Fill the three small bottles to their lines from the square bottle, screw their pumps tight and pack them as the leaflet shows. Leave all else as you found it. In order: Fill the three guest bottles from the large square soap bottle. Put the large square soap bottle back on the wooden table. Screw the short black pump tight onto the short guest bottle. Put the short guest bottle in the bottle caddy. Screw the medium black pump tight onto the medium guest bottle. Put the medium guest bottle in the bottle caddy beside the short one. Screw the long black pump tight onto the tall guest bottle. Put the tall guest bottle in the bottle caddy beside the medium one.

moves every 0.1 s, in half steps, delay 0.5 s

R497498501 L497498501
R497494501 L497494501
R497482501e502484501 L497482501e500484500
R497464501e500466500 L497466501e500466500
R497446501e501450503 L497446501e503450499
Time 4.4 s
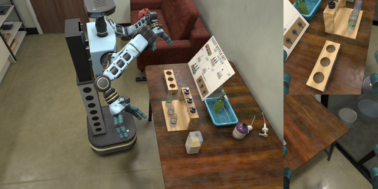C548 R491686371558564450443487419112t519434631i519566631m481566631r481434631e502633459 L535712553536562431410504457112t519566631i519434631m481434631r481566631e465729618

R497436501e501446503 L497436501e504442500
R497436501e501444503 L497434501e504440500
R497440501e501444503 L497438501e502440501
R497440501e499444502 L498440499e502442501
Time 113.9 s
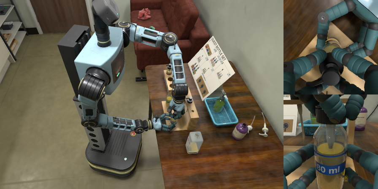C548 R549770433598504521521501402034t519475630i519525630m481524630r481474631e429730412 L550751433500600498426501567006t522509630i519486631m481495628r481507629e538672506

L498498500500462500500t498504501i500499500m500485503r500506501
L498496500500462500500t498503500m500484503
L498496500500468500500r500503501
L500496500500480500500i500501500m500500501
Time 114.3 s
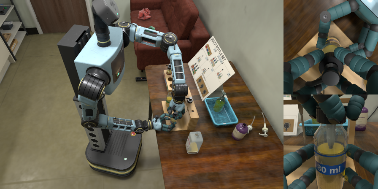C548 R549770433597504522522501402034t520475630i519525630m481524630r481474631e429730410 L551752434500600500419500559022t521518630i519480631m481489628r481514630e538672505

L500498500m500504500
hold
Lm500504499
hold
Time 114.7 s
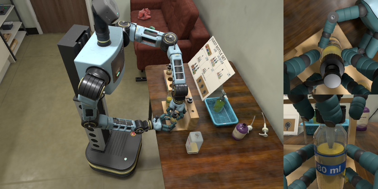C548 R549770433597504523523500403034t519475630i519525630m481525630r481474631e430729410 L550752433500600500410500543027t519521631i519478631m481476631r481520630e538672505

Lm500501500
Rt499523492i500464483m500464484r500538481 Lt500496500i500504500m500505500r500495500
Rt499519494i500469487m500470488r500532485 L496498501500498500500
Rt499516496i500474491m500474491r500528489 L496498501500496500500i500504500m500505500r500495500
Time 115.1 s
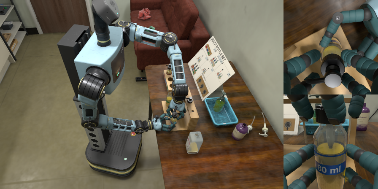C548 R549770433597504523523500403034t519475630i519525630m481525630r481474631e430729410 L551751433500600500407500537026t519521631i519479631m481477631r481521631e538672505

Rt500514496i500477492m500477492r500525490 L494498501t500496500i500504500m500505500r500495500
Rt500507499i500488497m500488497r500513497 L496500501500496500500t500496500i500504500m500505500r500495500
Rt501500500i500499500m500499500r500500501 L496500501i500504500m500505500r500495500
Rt500498500i500502500m500502500r500498500 Lt500496500i500504500m500501500r500500499
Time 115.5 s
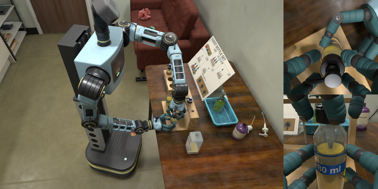C548 R549770433597504523523500403034t519475630i519525630m481525630r481474631e430729410 L551751433500600500407500537023t519519631i519480631m481480631r481519631e538672505

Rt500496500i500503500m500504500r500496500 Lt500496500i500505500m500500499r500501499
R494498499t500490500i500509500m500510500r500490499 L498496502t500496500i500499500
R486498498t500489500i500510500m500510500r500490499 L498490502t499498499i500504498m500507498r500493498
R469496493t500493500i500507500m500507500r500493500 L498476502500496498500t499496497i500509496m500512496r500488496
